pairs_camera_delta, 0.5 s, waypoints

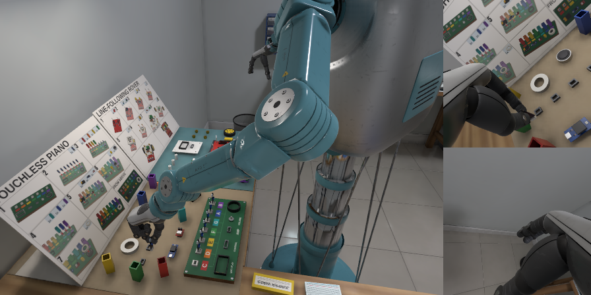R 174 -341 1323, 2 85 53, -62 -40 67, 96, tips 15 -12 123, 21 106 124, 4 106 125. L -178 230 717, 4 85 52, 98 6 -17, 0, tips 15 -39 124, 16 -53 125, 7 -44 64. Base. Camera 668, -2 -85 -53

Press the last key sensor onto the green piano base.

L: position x=+101 y=+16 z=-4 rotation rx=-1.0 ry=-0.7 rz=-5.8 grip=+1 thumb thumb_x=+1 thumb_y=-6 thumb_z=-2 index index_x=+1 index_y=+6 index_z=-2 middle middle_x=+0 middle_y=-1 middle_z=-1 | base forward=+0 left=+0 turn_left=+0.0
